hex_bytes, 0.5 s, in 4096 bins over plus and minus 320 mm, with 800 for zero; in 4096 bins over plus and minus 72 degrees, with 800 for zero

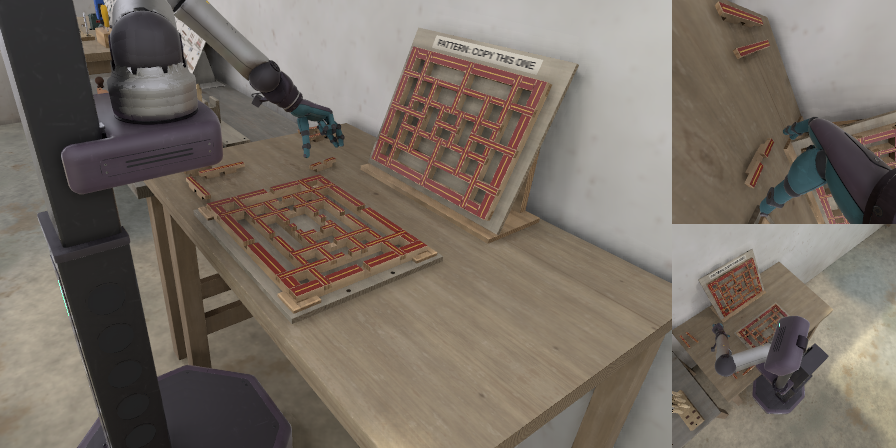R -21 498 1255, 34 88 -33, 70 0 71, 96, tips 15 -12 123, 23 105 125, 6 105 125, -10 40 66, -22 39 59. Base. Camera 1377, 1 50 87, 100 -3 0

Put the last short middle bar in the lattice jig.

7F37FD7F56DF8D758F5AE80083C8027FF77D80480077E801800800800800800800800800800
